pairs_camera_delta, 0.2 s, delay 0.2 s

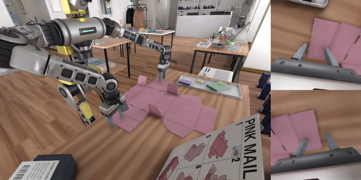R -88 142 588, 7 82 57, -56 50 -66, 60. L 205 -90 949, -1 88 47, -57 38 -73, 60. Base. Camera 1231, -3 -85 -52

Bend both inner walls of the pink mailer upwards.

R: position x=+7 y=+3 z=+15 | L: position x=+1 y=+10 z=+3 rotation rx=+0.0 ry=+0.0 rz=+0.0 | base forward=+0 left=+0 turn_left=+0.0
